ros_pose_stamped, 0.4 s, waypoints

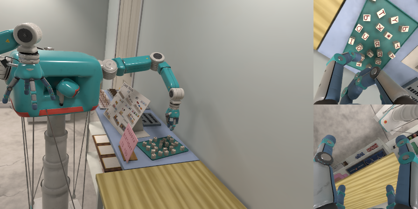R 442 -197 442, 0 0 -100, 0 100 0, 126, tips 0 -73 123, 72 0 123, 0 72 123, -72 0 123. L 344 564 167, 0 0 -100, -29 -96 0, 0, tips 0 -24 80, 20 0 123, 0 5 96, -20 0 123. Base. Camera 1288 -327 759, -73 59 -34, 58 80 15
right_pose: {position: {x: 0.4419, y: -0.1970, z: 0.4416}, orientation: {x: 0.000, y: -1.000, z: 0.000, w: 0.001}}
right_gripper: {position: 0.1261}
right_thumb: {thumb_x: 0.0000, thumb_y: -0.0726, thumb_z: 0.1232}
right_index: {index_x: 0.0724, index_y: 0.0000, index_z: 0.1233}
right_middle: {middle_x: 0.0000, middle_y: 0.0724, middle_z: 0.1233}
right_ring: {ring_x: -0.0724, ring_y: 0.0000, ring_z: 0.1233}
left_pose: {position: {x: 0.3436, y: 0.5642, z: 0.1668}, orientation: {x: 0.989, y: -0.148, z: -0.001, w: 0.001}}
left_gripper: {position: 0.0000}
left_thumb: {thumb_x: 0.0000, thumb_y: -0.0236, thumb_z: 0.0800}
left_index: {index_x: 0.0202, index_y: 0.0000, index_z: 0.1231}
left_middle: {middle_x: 0.0000, middle_y: 0.0050, middle_z: 0.0964}
left_ring: {ring_x: -0.0202, ring_y: 0.0000, ring_z: 0.1230}
base: {forward: 0.0000, left: 0.0000, turn_left: 0.000}

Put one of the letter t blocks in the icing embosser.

right_pose: {position: {x: 0.4420, y: -0.1970, z: 0.4416}, orientation: {x: 0.000, y: -1.000, z: 0.000, w: 0.001}}
left_pose: {position: {x: 0.3004, y: 0.6047, z: 0.0803}, orientation: {x: 0.992, y: -0.126, z: 0.000, w: 0.000}}
left_thumb: {thumb_x: 0.0000, thumb_y: -0.0235, thumb_z: 0.0843}
left_index: {index_x: 0.0205, index_y: 0.0000, index_z: 0.1230}
left_middle: {middle_x: 0.0000, middle_y: 0.0120, middle_z: 0.0853}
left_ring: {ring_x: -0.0205, ring_y: 0.0000, ring_z: 0.1230}
base: {forward: -0.0001, left: 0.0000, turn_left: 0.001}
